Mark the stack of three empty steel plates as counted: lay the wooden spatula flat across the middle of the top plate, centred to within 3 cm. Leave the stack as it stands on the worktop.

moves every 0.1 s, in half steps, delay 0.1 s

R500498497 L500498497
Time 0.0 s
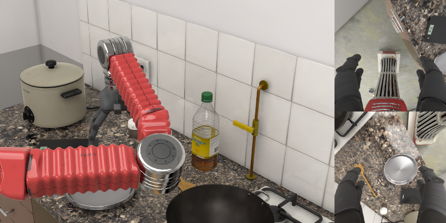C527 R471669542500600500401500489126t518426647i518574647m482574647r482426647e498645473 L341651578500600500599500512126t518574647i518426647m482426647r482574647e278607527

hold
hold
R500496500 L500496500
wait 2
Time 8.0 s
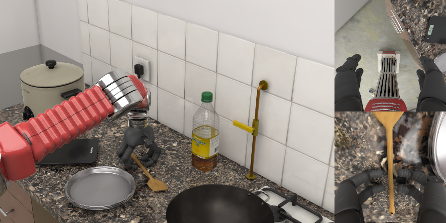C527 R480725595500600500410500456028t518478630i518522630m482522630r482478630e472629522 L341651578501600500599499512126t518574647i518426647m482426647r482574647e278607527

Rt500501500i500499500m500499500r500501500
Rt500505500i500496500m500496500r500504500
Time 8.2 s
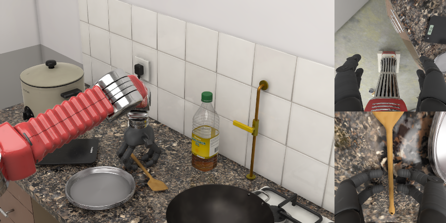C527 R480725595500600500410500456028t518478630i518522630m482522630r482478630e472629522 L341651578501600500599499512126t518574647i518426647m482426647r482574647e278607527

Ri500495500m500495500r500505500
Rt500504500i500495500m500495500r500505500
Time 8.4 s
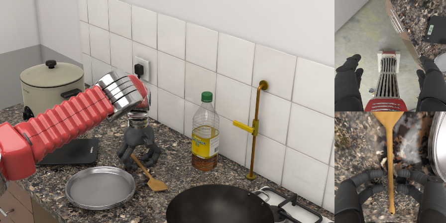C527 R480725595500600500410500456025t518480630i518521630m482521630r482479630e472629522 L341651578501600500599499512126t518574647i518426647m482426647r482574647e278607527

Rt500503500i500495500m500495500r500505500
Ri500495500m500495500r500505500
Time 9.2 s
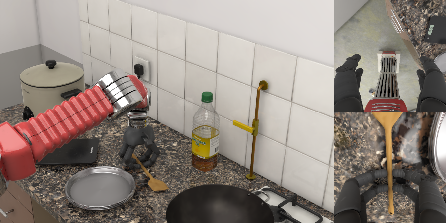C527 R480725595500600500410500456007t518488631i518511631m482511631r482488631e472629522 L341651578501600500599499512126t518574647i518426647m482426647r482574647e278607527

Rt500502497i500494496m500493496r500508496
Rt500504496i500489494m500489494r500511494
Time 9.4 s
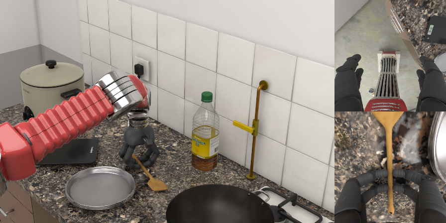C527 R480725595500600500410500456007t518488631i518511631m482512631r482488631e472629522 L341651578501600500599499512126t518574647i518426647m482426647r482574647e278607527

Rt500506496i500489494m500489494r500511494
Rt500505497m500490495
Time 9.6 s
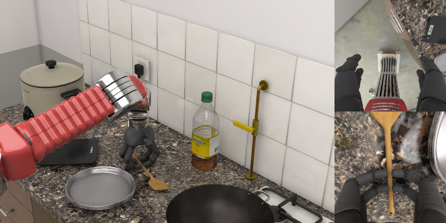C527 R480725595500600500410500456005t518488629i518509630m482510630r482489630e472629522 L341651578501600500599499512126t518574647i518426647m482426647r482574647e278607527

Ri500492495
Ri500492496
hold
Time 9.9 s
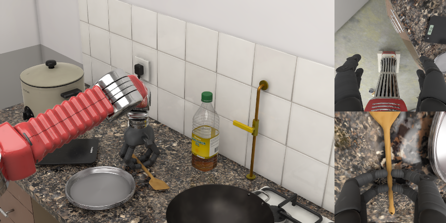C527 R480725595500600500410500456005t518488629i518509630m482510630r482489630e472629522 L341651578501600500599499512126t518574647i518426647m482426647r482574647e278607527

hold
R500486497
R497470495
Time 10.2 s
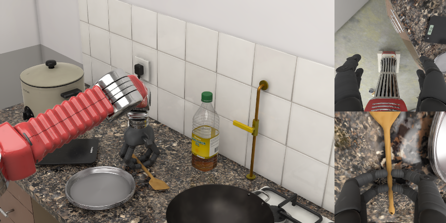C527 R480725595500600500410500456005t518488629i518509630m482510630r482489630e472629522 L341651578501600500599499512126t518574647i518426647m482426647r482574647e278607527

R490450484
R479436468
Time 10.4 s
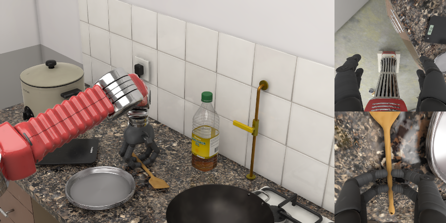C527 R480723595500600500410500456005t518488629i518509630m482510630r482489630e472627521 L341651578500600500599500512126t518574647i518426647m482426647r482574647e278607527

R466436450
R451442430
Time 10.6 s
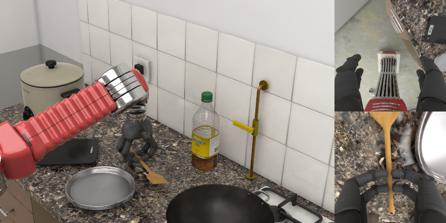C527 R478716592500600501410500456005t518488629i518509630m482510630r482489630e475623517 L341651578501600500599500512126t518574647i518426647m482426647r482574647e278607527

R443460418
R438474411
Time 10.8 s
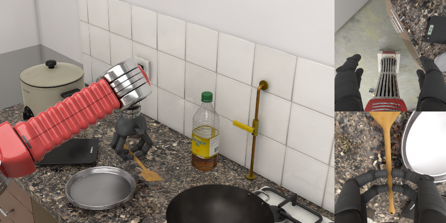C527 R472709583500600501410500456005t518488629i518509630m482510630r482489630e481616506 L341651578500600500599500512126t518574647i518426647m482426647r482574647e278607527

R439492410e529484441
R438506411
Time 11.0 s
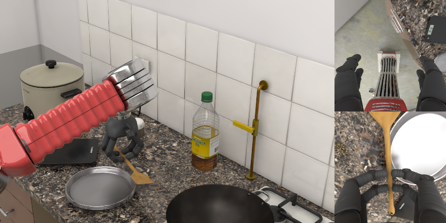C527 R467708576500600501410500456005t518488629i518509630m482510630r482489630e483615502 L341651578500600500599500512126t518574647i518426647m482426647r482574647e278607527

R446518423
R459528439
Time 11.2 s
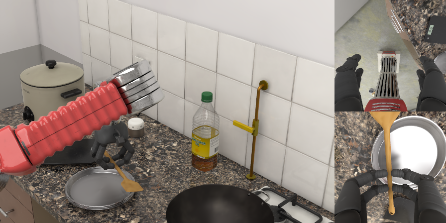C527 R460708567500600501410500456005t518488629i518509630m482510630r482489630e486614497 L341651578500600500599500512126t518574647i518426647m482426647r482574647e278607527

R473532460
R486530479
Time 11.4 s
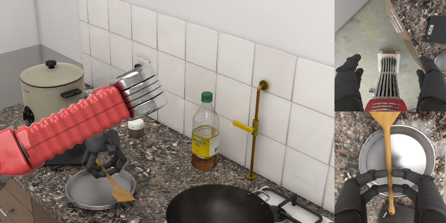C527 R456711561500600501410500456005t518488629i518509630m482510630r482489630e487615494 L341651578500600500599500512126t518574647i518426647m482426647r482574647e278607527

R495518491
hold
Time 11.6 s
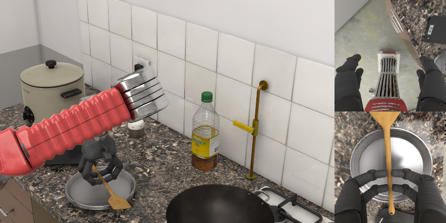C527 R454715558500600500410500456005t518488629i518509630m482510630r482489630e488616494 L341651578500600500599500512126t518574647i518426647m482426647r482574647e278607527

hold
hold
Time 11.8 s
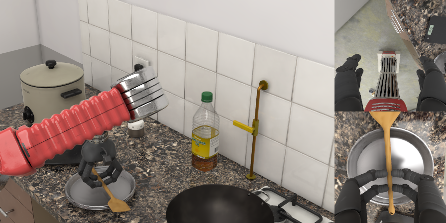C527 R454716558500600500410500456005t518488629i518509630m482510630r482489630e487616495 L341651578501600500599499512126t518574647i518426647m482426647r482574647e278607527

R501500498
R500504497
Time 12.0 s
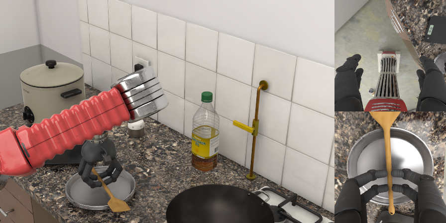C527 R454716558500600500410500456005t518488629i518509630m482510630r482489630e487616495 L341651578501600500599499512126t518574647i518426647m482426647r482574647e278607527

R500506497
R500508497
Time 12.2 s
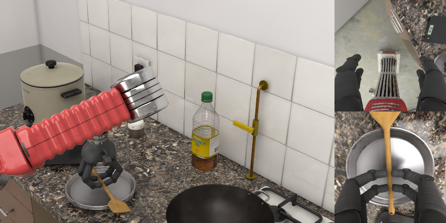C527 R454717558500600500410500456005t518488629i518509630m482510630r482489630e487616495 L341651578501600500599499512126t518574647i518426647m482426647r482574647e278607527

R498508499
R498508499
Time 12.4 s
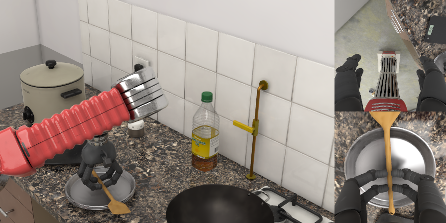C527 R454718558500600500410500456005t518488629i518509630m482510630r482489630e487617495 L341651578501600500599499512126t518574647i518426647m482426647r482574647e278607527

R500510497
R500496497
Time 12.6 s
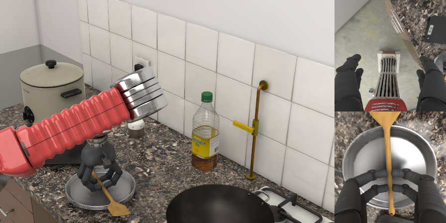C527 R454719558500600500410500456005t518488629i518509630m482510630r482489630e487617496 L341651578501600500599499512126t518574647i518426647m482426647r482574647e278607527

hold
hold
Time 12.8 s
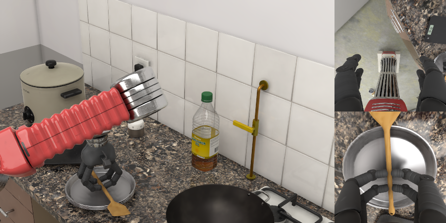C527 R454719558500600501410500456005t518488629i518509630m482510630r482489630e487617496 L341651578501600500599499512126t518574647i518426647m482426647r482574647e278607527

hold
hold
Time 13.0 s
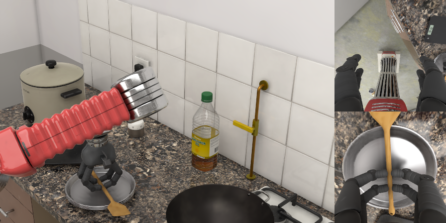C527 R454719558500600500410500456005t518488629i518509630m482510630r482489630e487617496 L341651578501600500599499512126t518574647i518426647m482426647r482574647e278607527

R501498498
Rt500504498i500493496m500492496r500509496
Rt500502499i500497498m500496498r500504498
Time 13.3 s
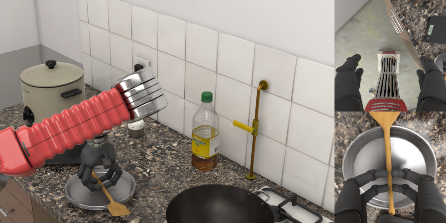C527 R454719558500600500410500456005t518488629i518509630m482510630r482489630e487617496 L341651578501600500599499512126t518574647i518426647m482426647r482574647e278607527

Rt500499500i500500501m500499500r500501500
Ri500501500m500501500r500499500
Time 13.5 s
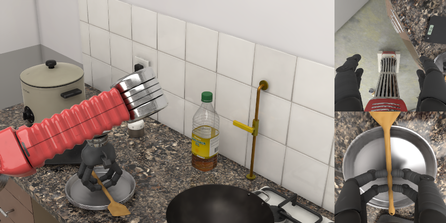C527 R454719558500600500410500456005t518488630i518509630m482510630r482489630e487617496 L341651578501600500599499512126t518574647i518426647m482426647r482574647e278607527

Rt500499500
Ri500501499m500501499r500499499
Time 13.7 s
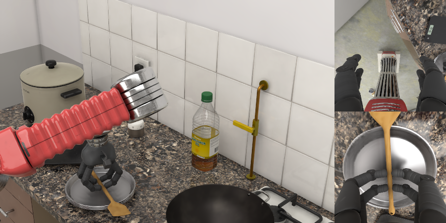C527 R454719558500600500410500456008t518487630i518511630m482512630r482487630e487617496 L341651578501600500599499512126t518574647i518426647m482426647r482574647e278607527

Rt500498500i500502500m500502500r500498500
Rt500493500i500508500m500507500r500494500
Rt500491500i500510500m500510500r500491500
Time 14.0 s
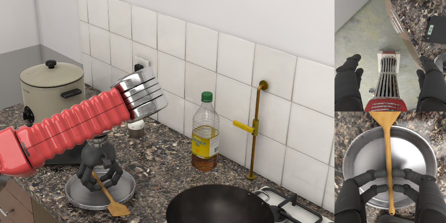C527 R454719558500600500410500456010t518486630i518512630m482513630r482487630e487617496 L341651578501600500599499512126t518574647i518426647m482426647r482574647e278607527

Rt500494500i500508500m500507500r500493500
Rt500498500r500497500
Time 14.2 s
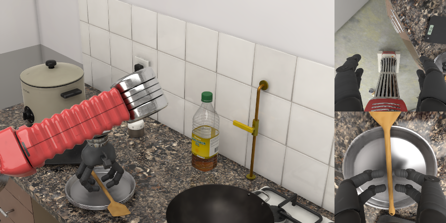C527 R454719558500600500410500456022t518480630i518518630m482519630r482481630e487617496 L341651578501600500599499512126t518574647i518426647m482426647r482574647e278607527

Rt500501501
hold
hold
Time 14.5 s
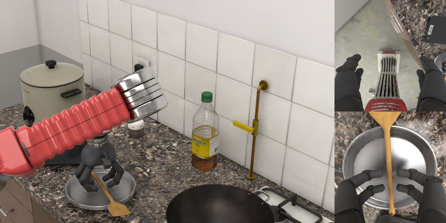C527 R454719558500600500410500456025t518479631i518521630m482520630r482480630e487617496 L341651578501600500599499512126t518574647i518426647m482426647r482574647e278607527

hold
R500478497t500497500i500503501m500503501r500497501
R500456497t500494500i500506501m500506501r500493501
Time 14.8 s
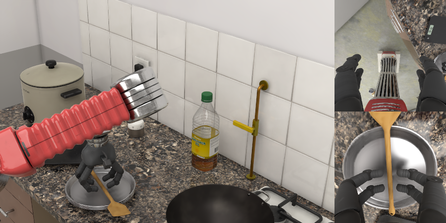C527 R454719558500600500410500456025t518480631i518521630m482520630r482480630e487617496 L341651578501600500599499512126t518574647i518426647m482426647r482574647e278607527

R496428492t500490501i500509500m500509500r500490500
R494410485i500508500m500508500r500492500
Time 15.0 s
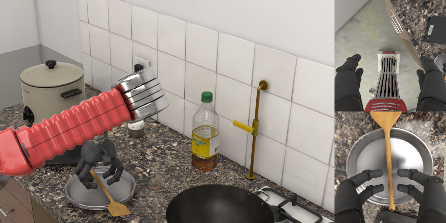C527 R454715558500600500410500456030t518477631i518523631m482523631r482478631e488616494 L341651578501600500599499512126t518574647i518426647m482426647r482574647e278607527

R489402476
R485406465t500499499
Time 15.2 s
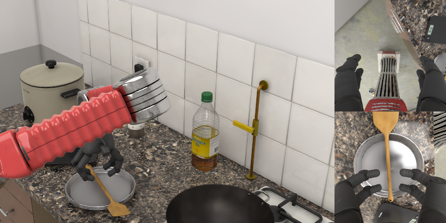C527 R453703556499600501410500456043t518470632i518529631m482529631r482471631e490614487 L341651578501600500599499512126t518574647i518426647m482426647r482574647e278607527

R483426463t500500499
R486446466
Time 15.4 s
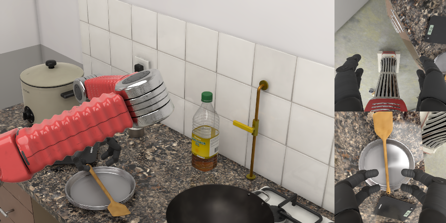C527 R452696553500600501410500456045t518469632i518530631m482530631r482470631e491614484 L341651578501600500599500512126t518574647i518426647m482426647r482574647e278607527

R493472479
hold
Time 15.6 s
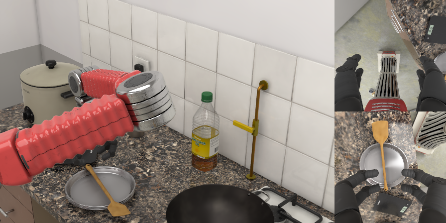C527 R450690550500600501410500456045t518470631i518530631m482530631r482470631e492613480 L341651578501600500599499512126t518574647i518426647m482426647r482574647e278607527

R500498497
hold
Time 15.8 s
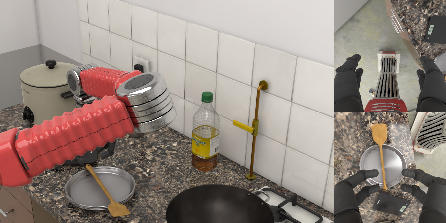C527 R450689549500600501410500456045t518470631i518530631m482530631r482470631e492613480 L341651578500600500599500512126t518574647i518426647m482426647r482574647e278607527

hold
hold
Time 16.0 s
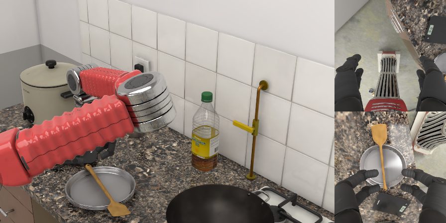C527 R450689549500600500410500456045t518470631i518530631m482530631r482470631e492613480 L341651578501600500599499512126t518574647i518426647m482426647r482574647e278607527

hold
hold
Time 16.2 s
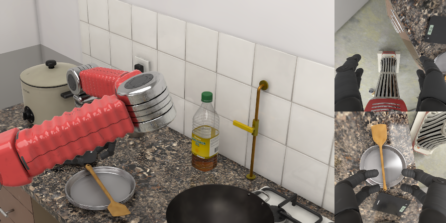C527 R450689549500600500410500456045t518470631i518530631m482530631r482470631e492613480 L341651578501600500599499512126t518574647i518426647m482426647r482574647e278607527

hold
hold
